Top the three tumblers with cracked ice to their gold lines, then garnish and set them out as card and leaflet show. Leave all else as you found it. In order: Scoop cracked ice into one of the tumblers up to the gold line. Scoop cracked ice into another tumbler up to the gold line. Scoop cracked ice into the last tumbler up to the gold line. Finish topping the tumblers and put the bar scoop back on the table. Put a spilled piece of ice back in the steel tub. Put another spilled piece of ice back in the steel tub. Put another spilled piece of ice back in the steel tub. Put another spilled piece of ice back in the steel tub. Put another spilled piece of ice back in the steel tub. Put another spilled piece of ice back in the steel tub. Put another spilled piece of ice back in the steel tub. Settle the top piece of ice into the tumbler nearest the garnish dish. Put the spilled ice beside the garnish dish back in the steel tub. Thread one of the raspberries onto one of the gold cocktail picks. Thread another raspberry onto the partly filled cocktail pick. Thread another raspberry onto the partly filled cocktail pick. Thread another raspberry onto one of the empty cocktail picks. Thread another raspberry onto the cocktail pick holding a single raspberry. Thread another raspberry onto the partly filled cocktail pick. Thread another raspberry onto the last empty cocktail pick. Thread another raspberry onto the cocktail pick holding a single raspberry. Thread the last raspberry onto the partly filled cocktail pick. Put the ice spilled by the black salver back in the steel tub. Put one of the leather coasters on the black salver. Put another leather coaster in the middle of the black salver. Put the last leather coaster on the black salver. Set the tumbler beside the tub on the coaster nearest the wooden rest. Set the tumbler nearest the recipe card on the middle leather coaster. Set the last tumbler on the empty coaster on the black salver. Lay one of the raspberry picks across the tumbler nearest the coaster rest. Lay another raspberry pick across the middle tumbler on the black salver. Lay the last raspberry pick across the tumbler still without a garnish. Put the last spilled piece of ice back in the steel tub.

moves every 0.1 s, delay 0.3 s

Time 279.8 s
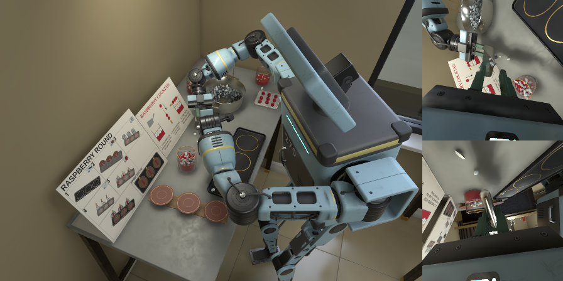C547 R491749505511555418599499513015e552684567 L495726480491568572510573432031e523691366

L499508508
L499504504
hold
L500500500
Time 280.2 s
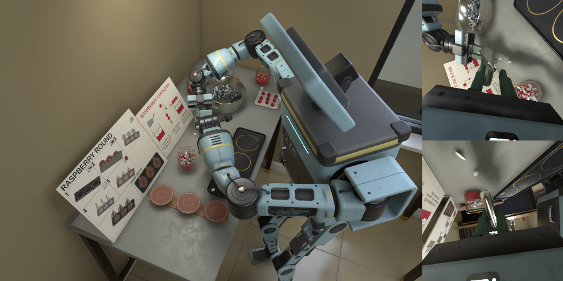C547 R491749505511555418599499513015e552685567 L494731486491569572510573432031e524694372

L500500500500500500496
hold
L501500500500500500496
hold
